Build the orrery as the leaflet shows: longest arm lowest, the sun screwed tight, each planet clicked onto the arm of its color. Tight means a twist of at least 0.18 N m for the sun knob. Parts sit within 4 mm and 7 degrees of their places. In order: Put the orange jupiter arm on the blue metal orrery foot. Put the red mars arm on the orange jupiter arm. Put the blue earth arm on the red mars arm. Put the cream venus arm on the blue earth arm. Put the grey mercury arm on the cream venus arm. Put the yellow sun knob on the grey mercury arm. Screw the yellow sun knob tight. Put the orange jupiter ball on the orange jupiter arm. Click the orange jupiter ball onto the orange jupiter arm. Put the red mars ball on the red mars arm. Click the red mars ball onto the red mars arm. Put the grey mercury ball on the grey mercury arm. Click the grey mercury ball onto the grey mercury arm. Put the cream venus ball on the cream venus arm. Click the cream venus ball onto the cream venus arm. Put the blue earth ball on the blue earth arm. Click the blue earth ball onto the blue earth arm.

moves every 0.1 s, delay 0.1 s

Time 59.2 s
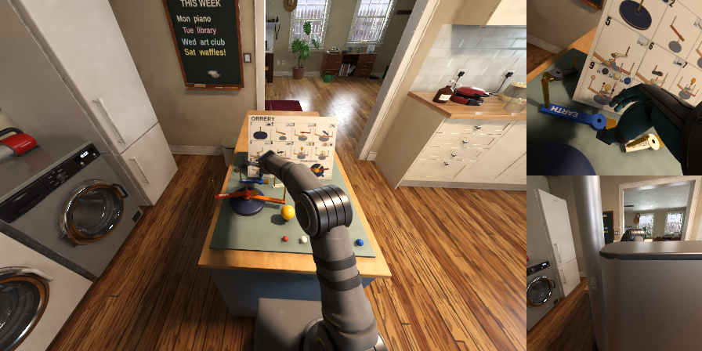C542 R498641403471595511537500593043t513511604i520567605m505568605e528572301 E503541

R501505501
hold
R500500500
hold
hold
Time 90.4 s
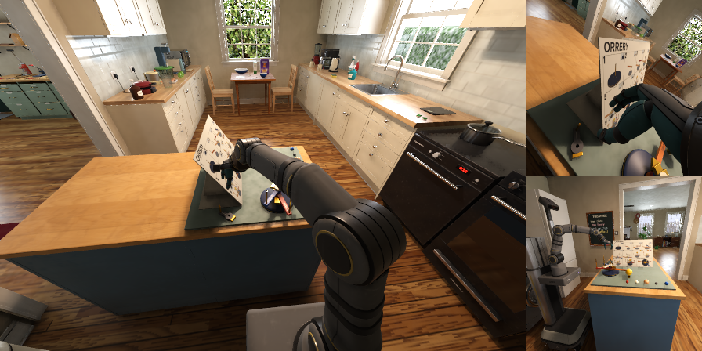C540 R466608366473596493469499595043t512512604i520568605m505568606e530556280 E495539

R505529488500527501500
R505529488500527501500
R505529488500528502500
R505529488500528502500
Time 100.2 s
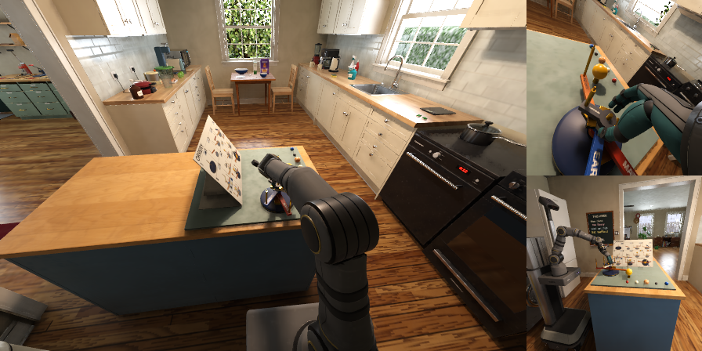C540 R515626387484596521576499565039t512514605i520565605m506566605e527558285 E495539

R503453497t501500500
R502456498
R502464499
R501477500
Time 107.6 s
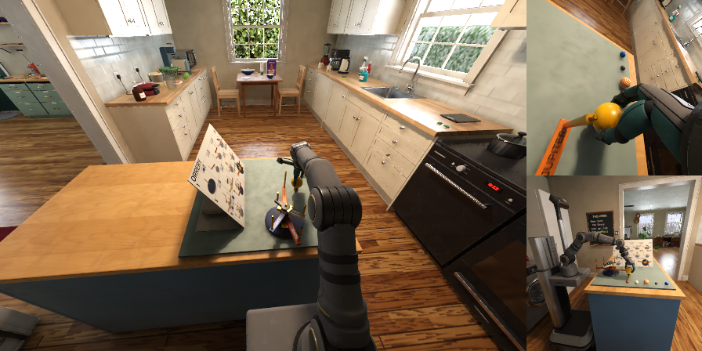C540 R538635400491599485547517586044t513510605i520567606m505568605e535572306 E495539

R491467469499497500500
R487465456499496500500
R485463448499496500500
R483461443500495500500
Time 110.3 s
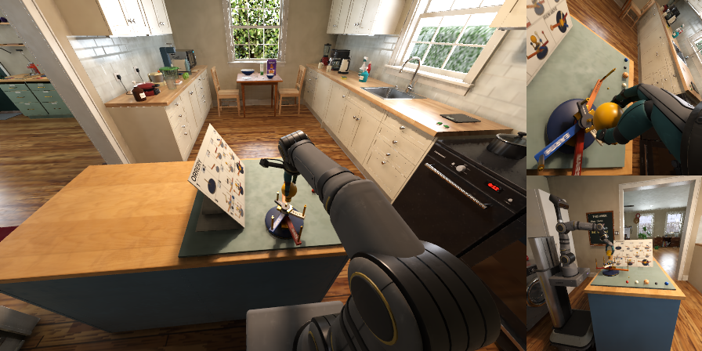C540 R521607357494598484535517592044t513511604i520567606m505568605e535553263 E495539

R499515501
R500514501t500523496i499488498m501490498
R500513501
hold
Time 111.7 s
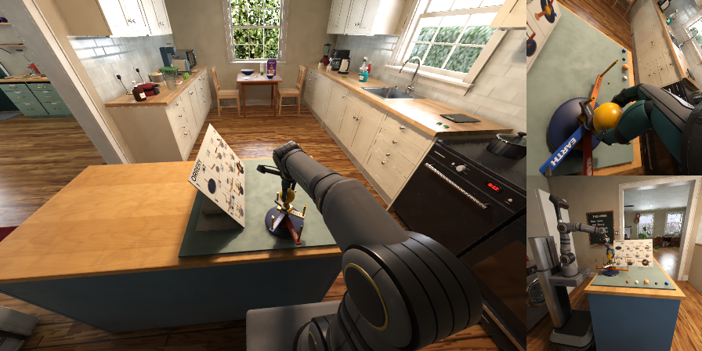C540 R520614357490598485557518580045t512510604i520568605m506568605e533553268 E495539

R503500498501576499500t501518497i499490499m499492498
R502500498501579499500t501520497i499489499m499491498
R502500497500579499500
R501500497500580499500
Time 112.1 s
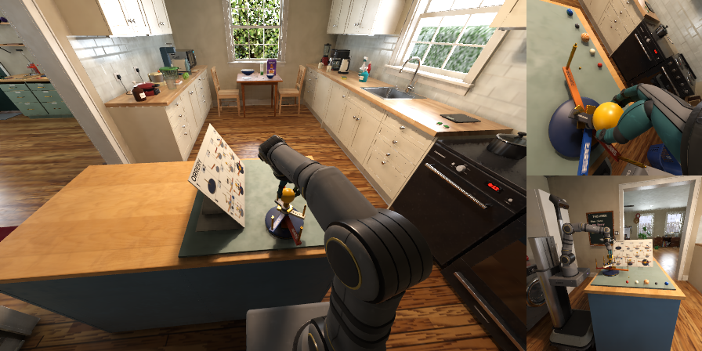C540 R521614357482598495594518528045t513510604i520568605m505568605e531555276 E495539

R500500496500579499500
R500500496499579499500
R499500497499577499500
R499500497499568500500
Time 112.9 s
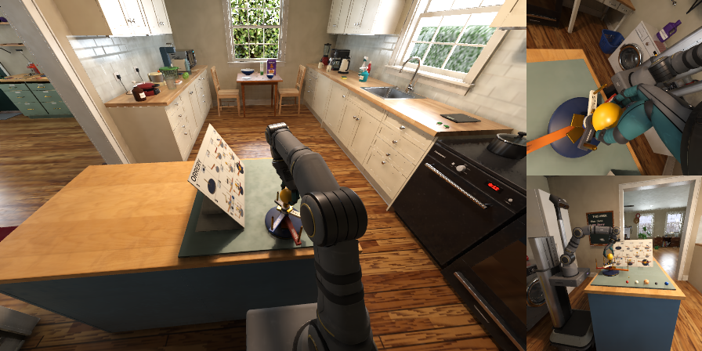C540 R520614356493598516539518410046t514509605i520567605m505568605e528563295 E495539

R500500500500503500500t500499500i500502500m500503500
Rt500499500i500503500m500503500
Rt500496500i500506500m500505500
Rt499496500
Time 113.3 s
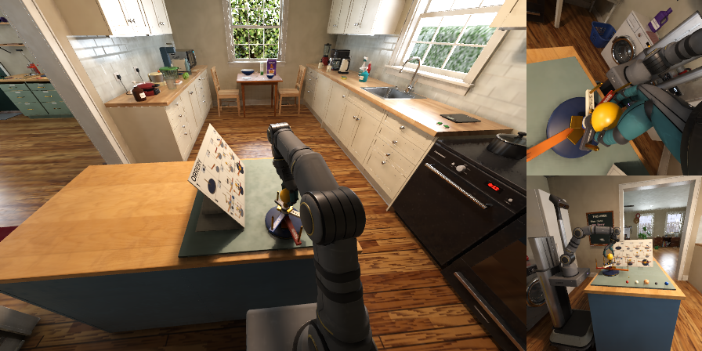C540 R520615356494599516532517407051t514506605i521570605m505570605e528564296 E495539

Rt499497500m500503500
R501499500500498500500t499500500
R501497500500488500500
R502496500500475500500
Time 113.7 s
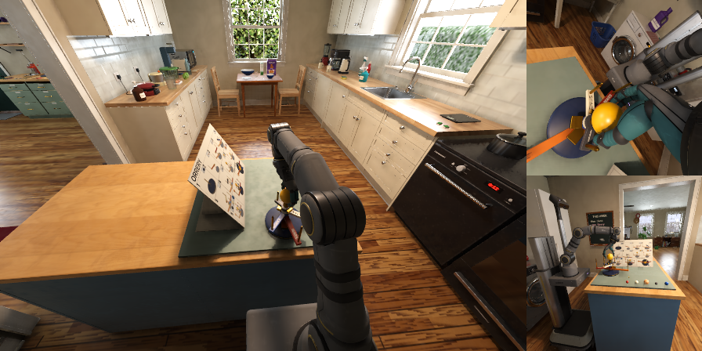C540 R520615356494599516533517407058t513503605i521575605m505574605e528564296 E495539

R502496501500455500500
R503497502500438500500
R502498503500426500500
R502499503500420500500
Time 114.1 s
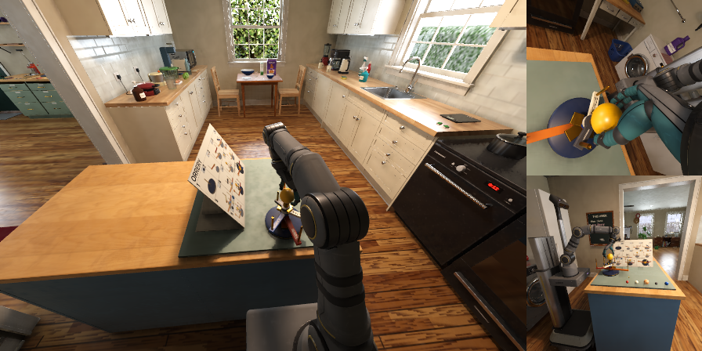C540 R521614356489598513562518424058t513504605i521575605m505574605e528562293 E495539

R501499503500418500500
R501499503500418499500
R501499503500417499500
R500499503501417499500
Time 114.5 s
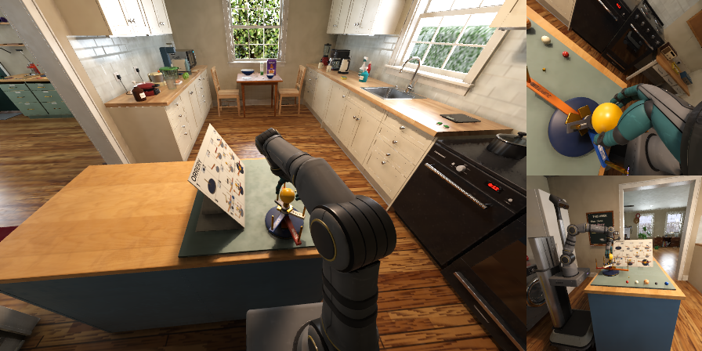C540 R521614357482598501598518494058t513504605i520575605m505574605e530557282 E495539

R499499503501417500500
R499499503501417500500
R498499502501418500500
R498499502501418500500
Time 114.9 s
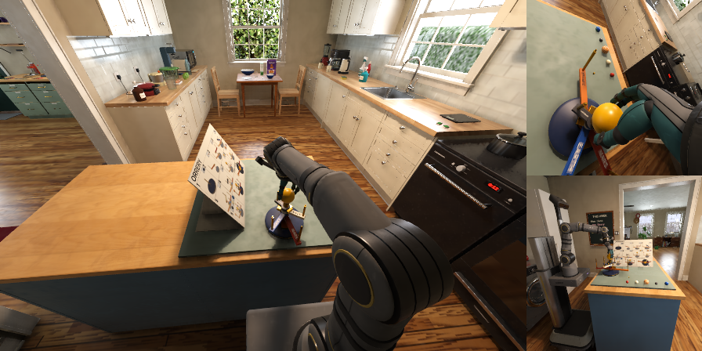C540 R520614357487598487569518570058t513504605i520575605m505574605e533553269 E495539

R498499501501418500500
R498499501501418500500
R498499501501418501500
R498499501501417502500
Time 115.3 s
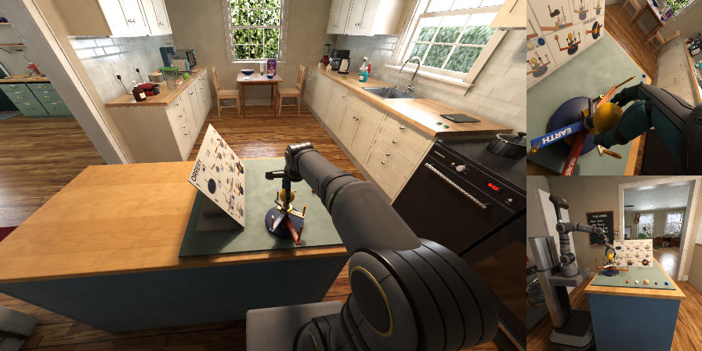C540 R520614357502598481494519598058t513504605i520575605m505574605e535553264 E495539

R498498501501417502500
R498498500501416502500
R498499499500417502500
R499499498500417502500
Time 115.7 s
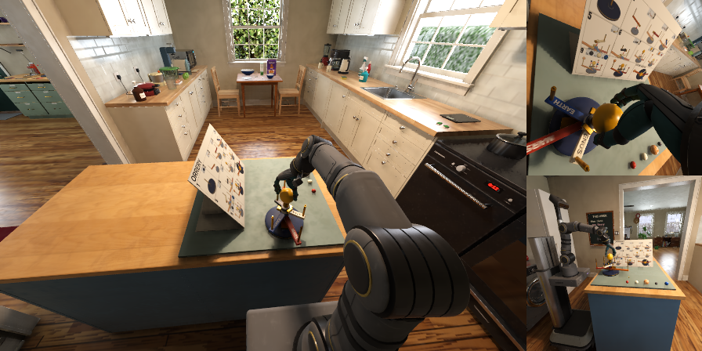C540 R520614357516598489423519561058t513504605i520575605m505574605e535553271 E495539

R499500498499417502500
R501500498499417502500
R502500498499417501500
R502500498499417501500
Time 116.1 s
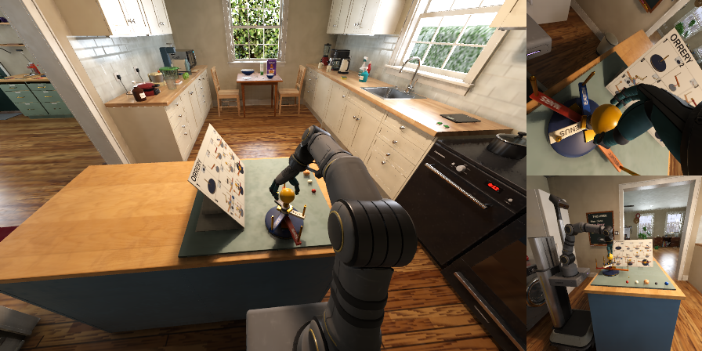C540 R519613357518598504403519482058t513504605i520575605m505574605e535557285 E495539

R502500498499417501500
R503500498499419500500t500502500i500497500m500498500
R503500499499429500500t500504500i499498500
R502499499499443500500t500512499i499494500m500494499
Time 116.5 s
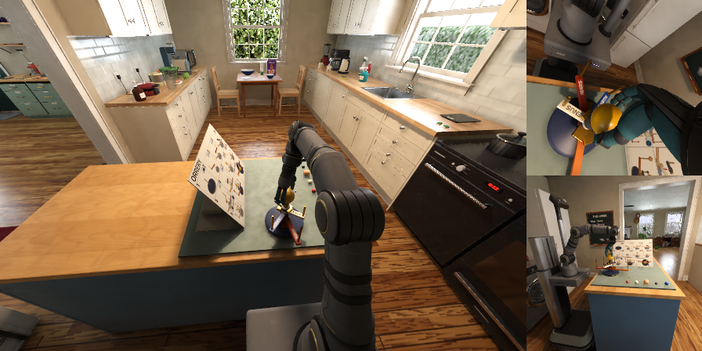C540 R520614356509598516450518416057t513504605i520574605m505574605e534563295 E495539

R502499500499463500500t500504500i500496500m500496500
Rt500499500i500495500m500495500
R500500500500491500500t500506500i500498500m500498500
R500500500t501520497i499492499m500492498
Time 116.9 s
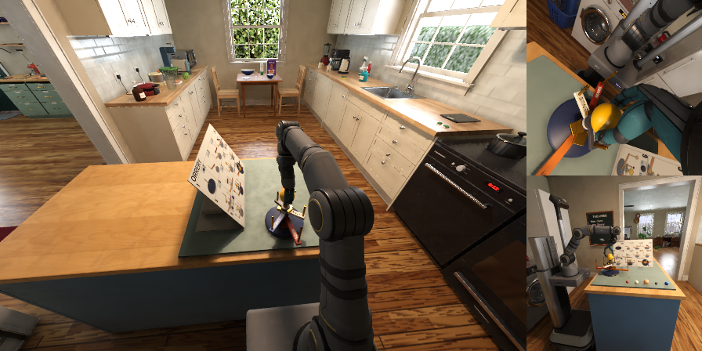C540 R520613356501598517496517402049t513508604i520570605m505570605e532565297 E495539

Rt502534492i499486498m500487497
Rt502536489i499483497m500484496
Rt502535490i499482497m500483496
Rt502532491i498484497m500485496
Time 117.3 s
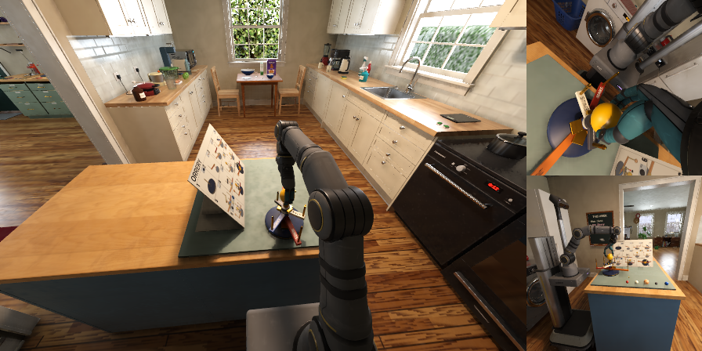C540 R520613356500598518499518402044t514511604i520568605m505568605e532565297 E495539

R501500499500502500500t501526494i498487498m500488497
R500500499500512500500t500521496i498490499m500491498
R500500500500525500500t500516498i499493500m500493499
R499500500500545500500t500513499i499494500m500495500
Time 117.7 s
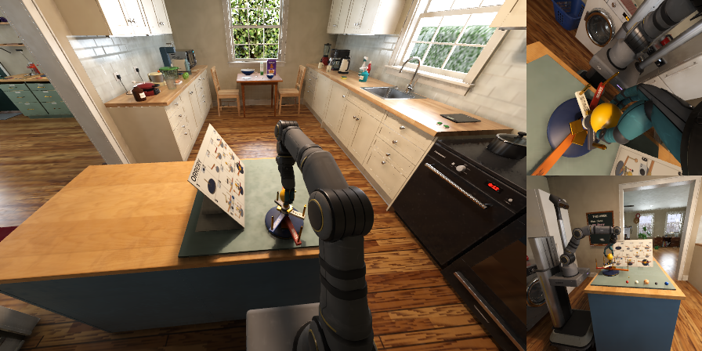C540 R520613356500598518497518402045t513511605i520568605m506568605e532564297 E495539

R498500501500561500500t501511499i499496500m500496500
R498500501500574500500
R498500502499579501500t502517498i499493500m500493499
R498500503499582501500t503523496i499490499m500490498
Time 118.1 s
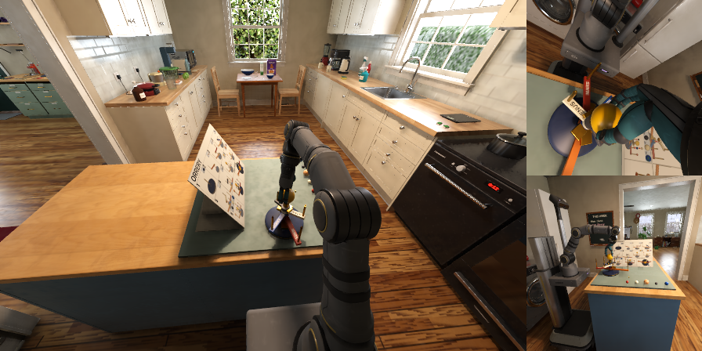C540 R520614356510598516448519416046t512510605i520568605m506568605e534563295 E495539

R498500503500583501500t503527494i499488498m500489497
R499500503500583501500i499489498
R500499503500583501500t503524496i499490499
R501499503500583501500t503523496i499491499m499491498
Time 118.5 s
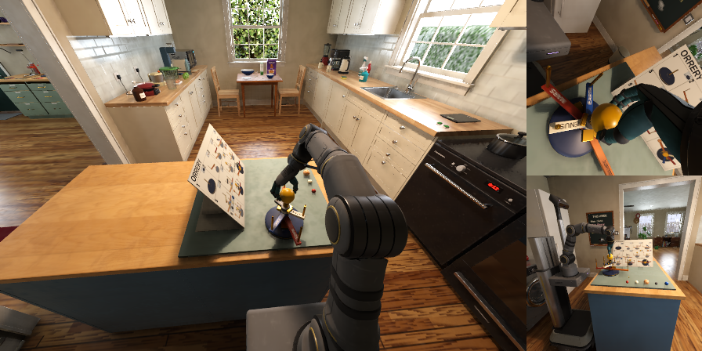C540 R519614357518598503403519483044t512510604i520567605m506568605e535558285 E495539

R501499503501583501500t504521496i498492499
R502500503501583501500t504519497m500492499
R503500502501583501500t504518497i499493499m500493498
R503500502502583500500
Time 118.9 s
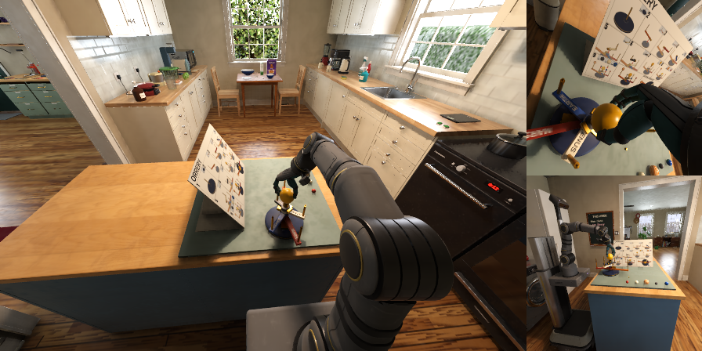C540 R520614357515598488423519561045t512510604i520568605m505568605e535554272 E495539

R503500501502582500500m500492498
R502499501502582499500t503519497i499490499m500490498
R502499501502582499500t503521496i499488499m500489498
R502499500502583499500t503522496
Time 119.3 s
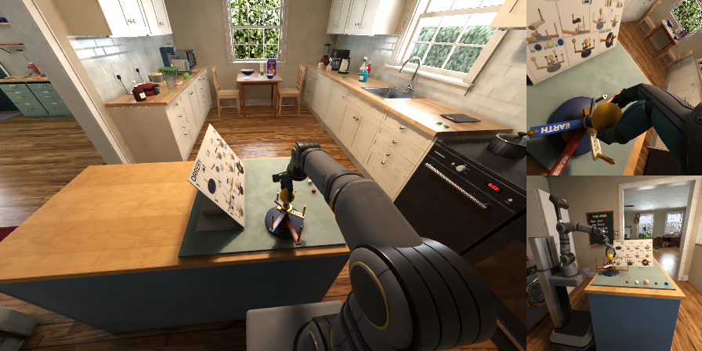C540 R520614357501598481495519598045t513511604i520569605m505569605e535553264 E495539

R503499500502583499500
R503499499502583498500
R502499499501583498500
R502499498500583498500t503520496
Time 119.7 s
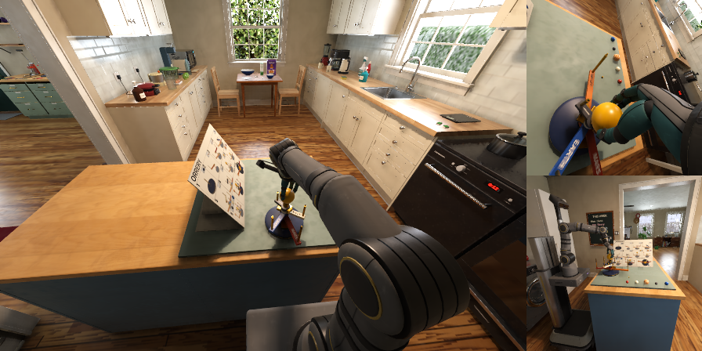C540 R520614357486598487570520569044t513511604i520569605m505569605e533553269 E495539

R501499498500583498500
R501499497500583498500
R500500497499583498500t503519497i498490499m501490498
R499500497499583498500
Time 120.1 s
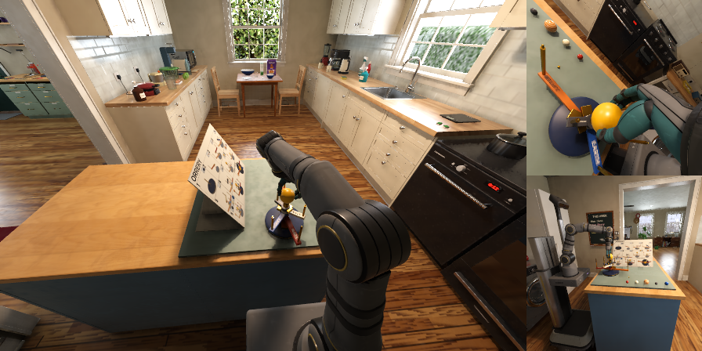C540 R521614357481598502598519493045t513511604i520569605m505569605e530556282 E495539

R499500498499581499500m500491498
R499499498499571499500t502518497
R499499499498557499500t501514498i499493499m500493499
R499499499498538499500t500505500i500498500m501498500
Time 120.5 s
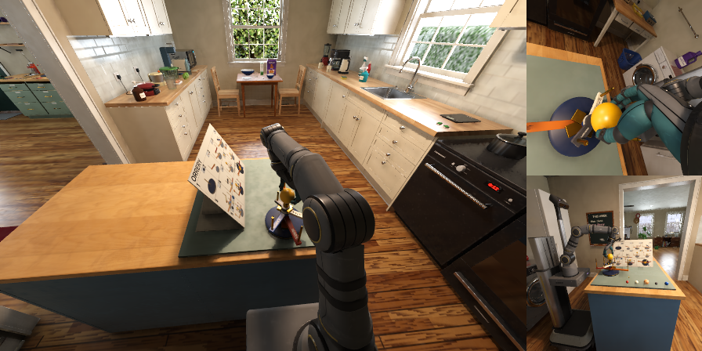C540 R520614356488598515561519423045t514511604i520569605m505568605e528562292 E495539

Rt500499500i500501500m501501500
Rt500499500i500501500m500501500
R501500500t500499500i500502500m500502500
Rt501498500i500502500m500502500
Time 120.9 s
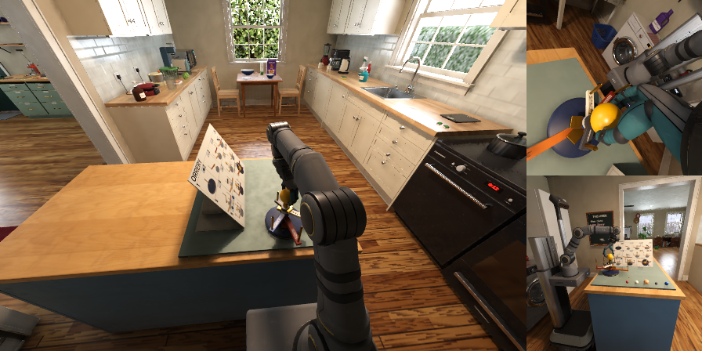C540 R520614356494598516533517407049t513508604i520570605m506570605e528564296 E495539

Rt500494500i500506500m500506500
Ri500504500m500504500
Rt499497500i500502500
R501499500500498500500
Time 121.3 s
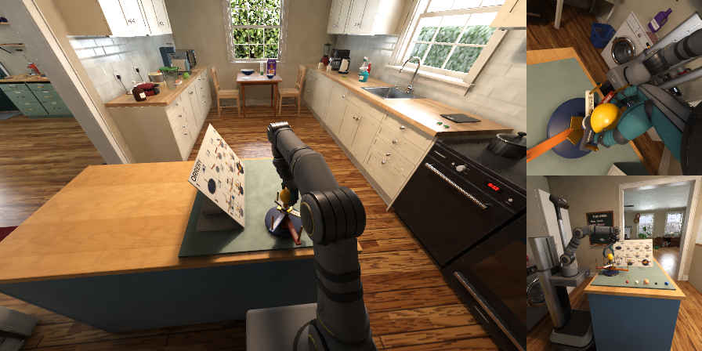C540 R520614356495599516533517407058t513503605i520575605m505574605e528564296 E495539

R501499500500488500500
R501499501500475500500t500501500
R502500501500455501500
R502500502500439501500
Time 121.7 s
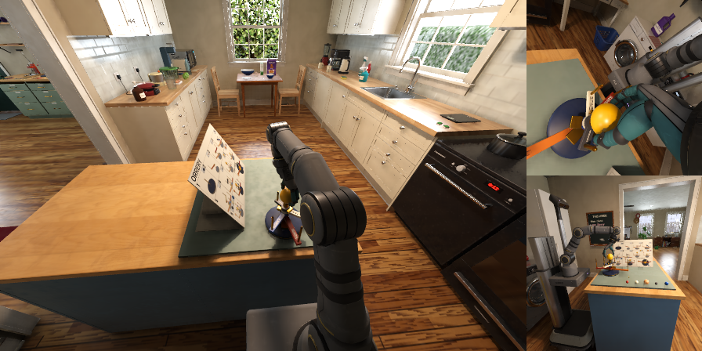C540 R520614356492599515544517412058t513504605i520575605m505575605e528563294 E495539

R503500502500426500500
R502499503500420500500
R502499503500418499500
R501499504500417499500
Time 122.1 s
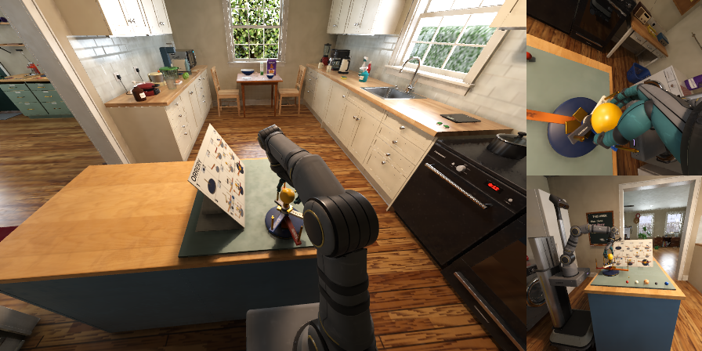C540 R521614357484598508587518454058t513504605i520575605m505575605e528559288 E495539

R500499503500417499500
R499499503500417500500
R499499503500417500500
R499499502501417500500
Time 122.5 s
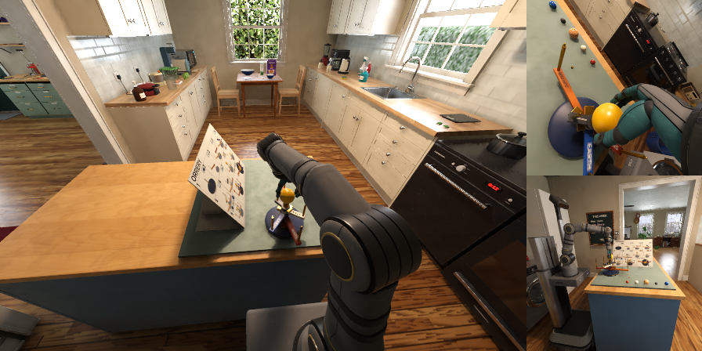C540 R521614357483598493592518535058t513504605i520575605m505575605e531554275 E495539

R499499502501418500500
R498499502501418500500
R498499502501418500500
R498499502501418501500
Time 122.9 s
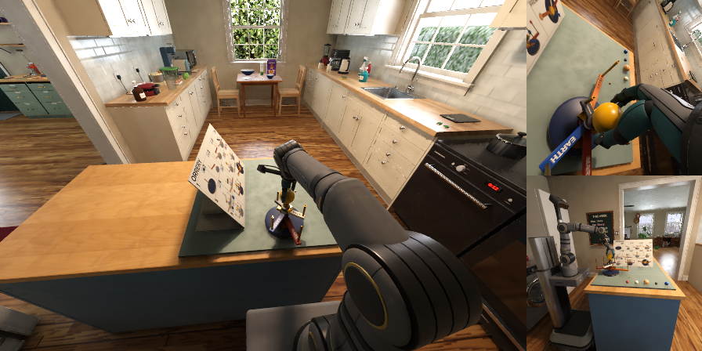C540 R520614357494598482535519592058t513504605i520575605m505575605e534553265 E495539

R498498501501418501500
R499498501501418502500
R498498500501417502500
R498499500501416503500
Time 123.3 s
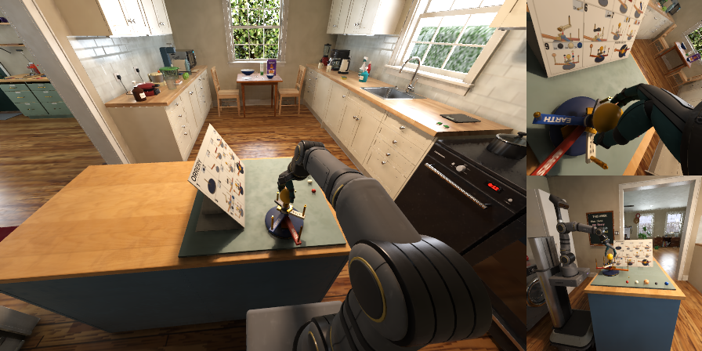C540 R520614357510598483455520587058t513504605i520575605m505575605e535553266 E495539

R498499499500416503500
R498499498500416502500
R499500498499417502500
R500500498499417502500
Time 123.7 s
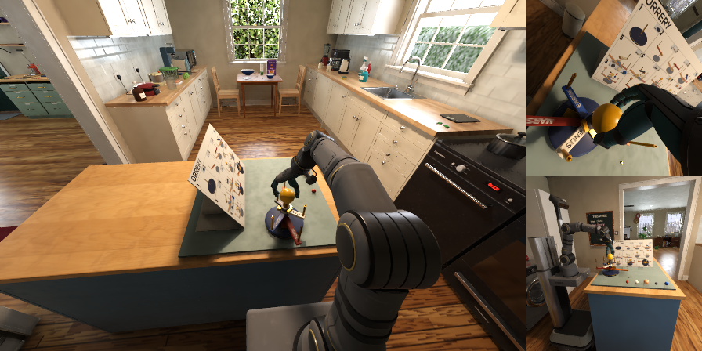C540 R519614357519598498403519513058t513504605i520575605m505575605e535556281 E495539

R502500497499417501500
R502500498499417501500
R503500498499417501500
R503500498499420500500t500503500i500498500m500498500
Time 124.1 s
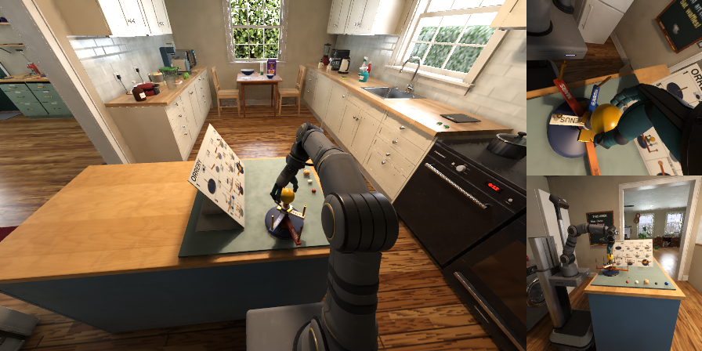C540 R519614356515598511420518443058t513504605i520575605m505575605e535560291 E495539

R503500499499430500500t500504500i500499500
R503499499499443500500t500512500i500495500m500494500
R502499500499462500500t500504500i500496500m500496500
Rt499499500i500496500m500495500
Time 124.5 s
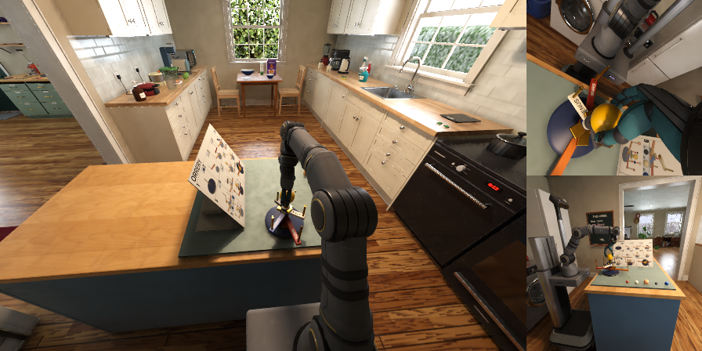C540 R520614356503598518481518404052t513508605i520573605m505572605e533564297 E495539

Rt499498500i500495500m500496500
Rt500509499
Rt501523497i499490499m500491498
Rt502535491i499485497m500485495
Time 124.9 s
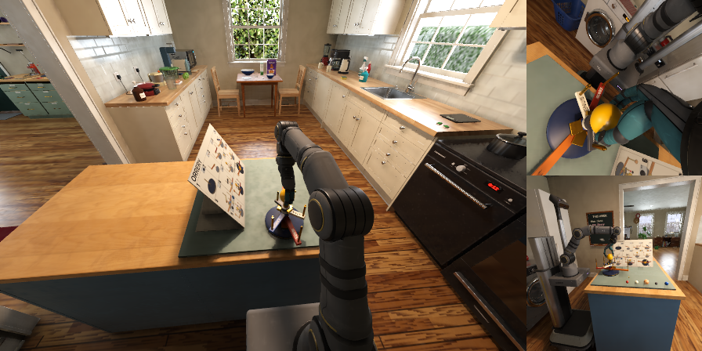C540 R520614356500599517499517401048t513508605i520568606m505568605e532565298 E495539

Rt502534491i499483497m500484495
Ri498482497m500483495
R501500500500502500500t502528493i498485497m500485496
R500500500500512500500t502524495i498488498m499488497
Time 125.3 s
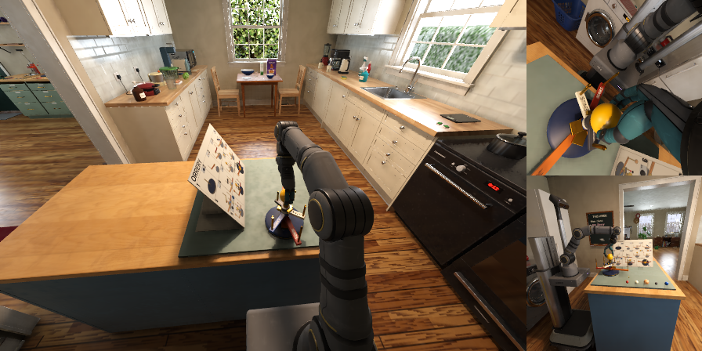C540 R520614356500598517499517402044t513511605i520568605m506567605e532565298 E495539

R499500500500525500500t501519497i499491499m500491498
R499500500500545500500t501515498i499493499m500493499
R498500501500561500500t501513499i499494500m500494500
R498500502500574500500t501511499i499495500
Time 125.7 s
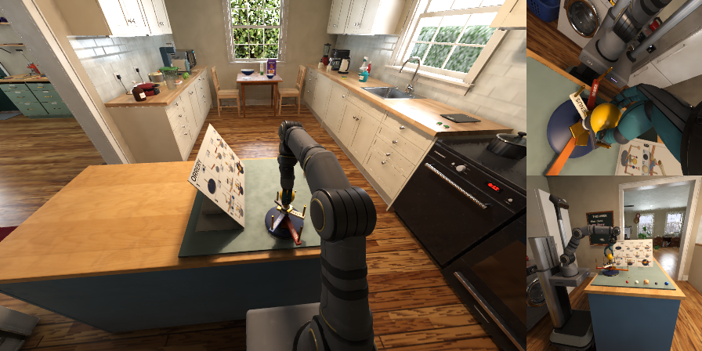C540 R520614356505598517473518405045t512510604i520568605m505567605e533564297 E495539

R498500502500580501500t502513499i499494500m500493499
R498500503500582501500t502517498i499492499m500492498
R499500503500583501500t502521497i499490499m500490498
R500499504500583501500
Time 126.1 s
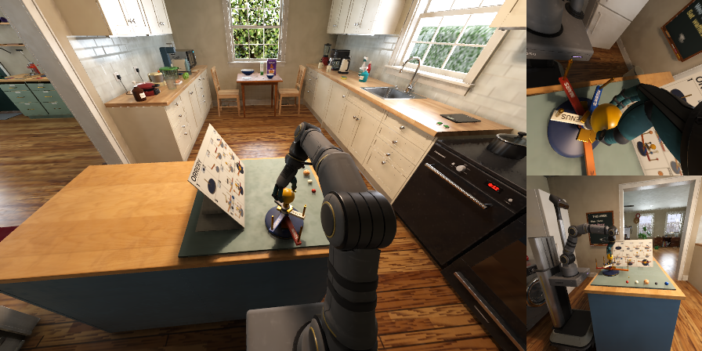C540 R519614357517598507409518463045t512509605i520567605m505567605e535559288 E495539

R500499504500583501500t503521497m500491498
R501499503500583501500i499491499
R502500503501583501500
R502500502501583501500t503519497i499492499
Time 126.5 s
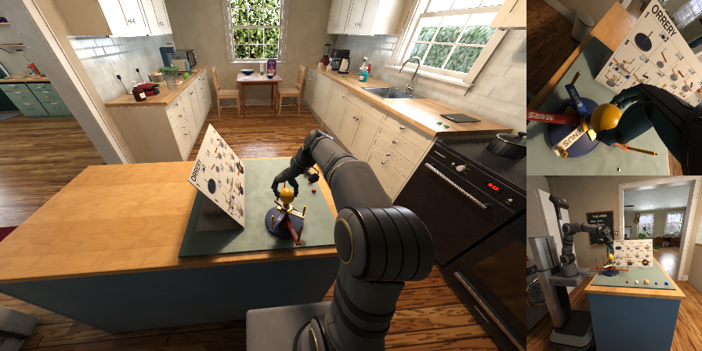C540 R519614357517598493408519534045t512509605i520567606m505567606e536555278 E495539

R503500502501583501500
R503500501501582501500
R503500501501582500500t504517498m500491498
R503500500501582499500
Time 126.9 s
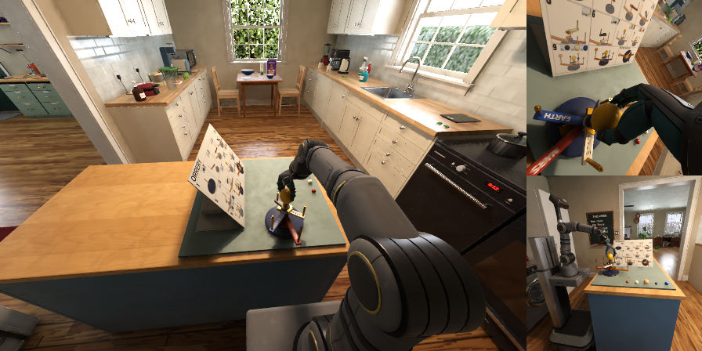C540 R520614357506598482465519592045t512510604i520568605m505568605e535553266 E495539

R503499500502582499500
R503499499502583498500
R502499499502583498500t503518498i498490499m500489498
R502499499501583498500
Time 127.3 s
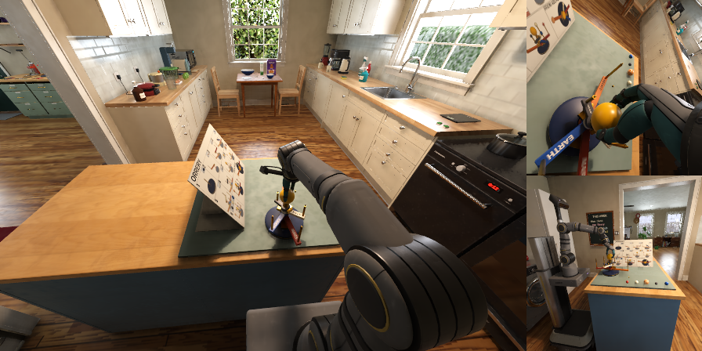C540 R520614357491598483545520587045t513511605i520568605m505568605e534553265 E495539

R502499498501583498500
R501500498501583498500
R500500497500583498500
R500500497500583498500
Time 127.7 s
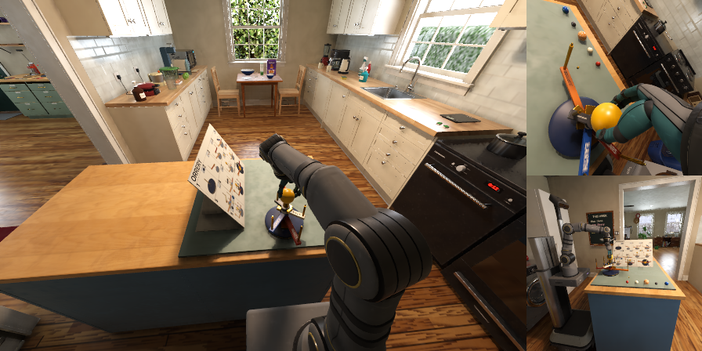C540 R521614357481598496595519524045t513510605i520568605m505568606e532554275 E495539

R499500497499583498500
R499500498499583498500
R498500498498581499500
R498500498498571499500
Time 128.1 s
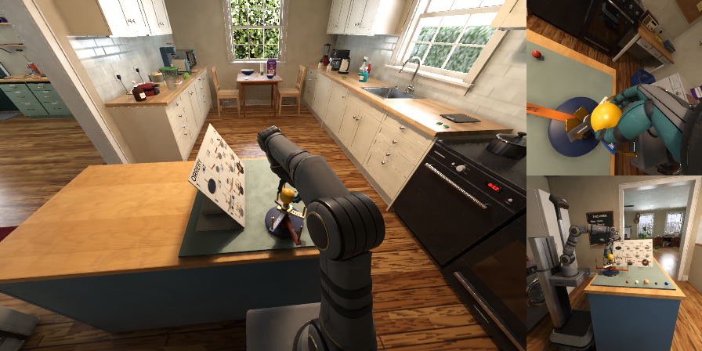C540 R521614356485598511581519444045t513510605i520568605m505567606e529559288 E495539

R498500499498557499500t501514498i499492499m500492498
R499499500499538499500t500505500i500497500m500497500
Rt500499500i500501500m500501500
Rt500499500i500501500m500501500
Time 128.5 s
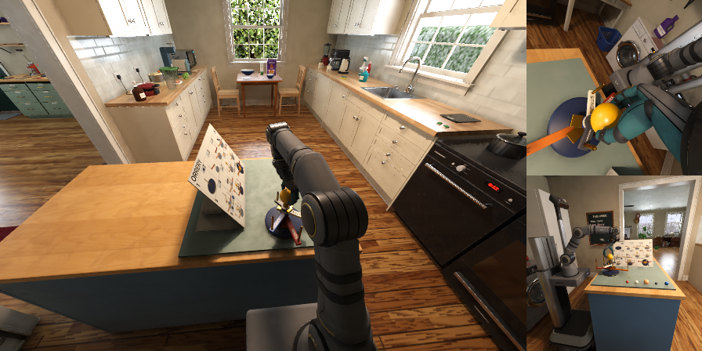C540 R520614356493598517537518409046t513509605i520569606m505568606e528563295 E495539

Rt500498500i500502500m500502500
Rt500498500i500502500m500502500
Rt500495500i500506500m500506500
Ri500505500
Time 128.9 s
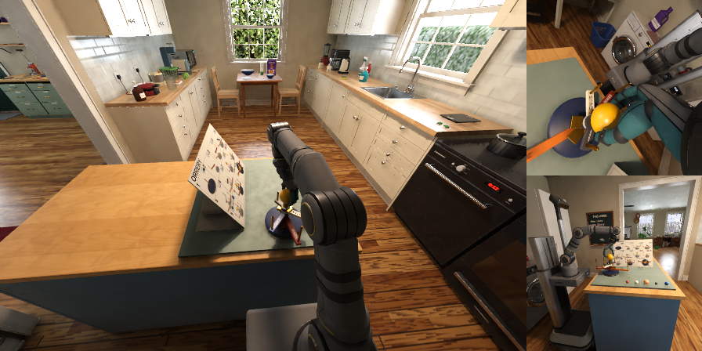C540 R520614356494598517532518407053t513506605i520572606m505572606e528564296 E495539

Rt500497500i500502500
R501500500500498500500m500501500
R501500500500488500500m500500499
R502500500500475500500
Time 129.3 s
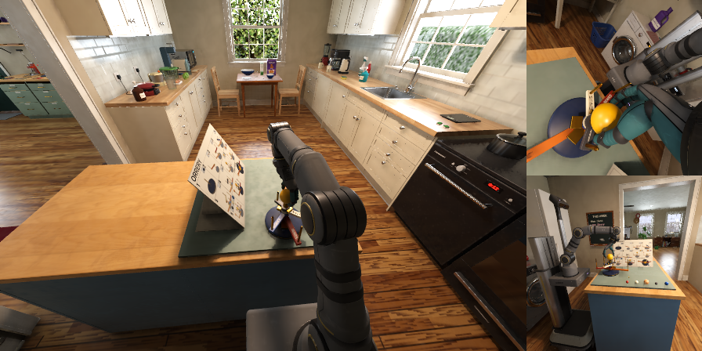C540 R520614356494598517533518407059t513504605i520575606m505575606e528564296 E495539

R502500501500455500500
R503500502500438500500
R503499502500426500500
R502499503500420500500
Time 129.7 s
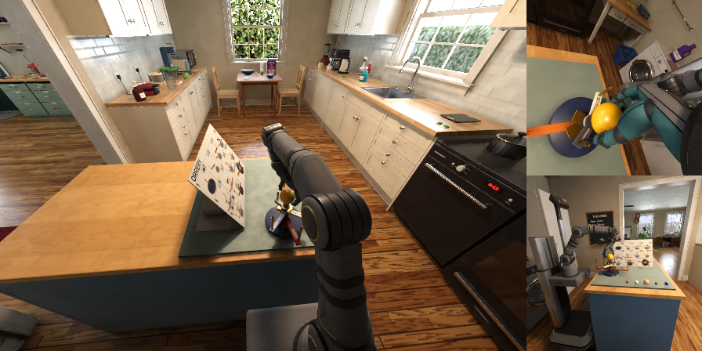C540 R521614356487598513569518430058t513503605i520574606m505575605e528562293 E495539

R502499503500418499500
R501499503500417499500
R500499503500417499500
R500499503500417499500
